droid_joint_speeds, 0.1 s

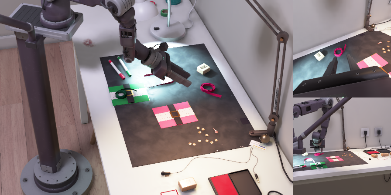R joints 27 72 11 115 149 53 -16, 610 5 64, 77 24 -59, 30 -95 0, 37. Camera 834 -1402 1225, -19 72 -66, 96 27 2

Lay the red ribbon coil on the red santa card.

[-0.13, 0.07, 0.09, -0.44, 0.06, -0.33, 0.14, 0.67]
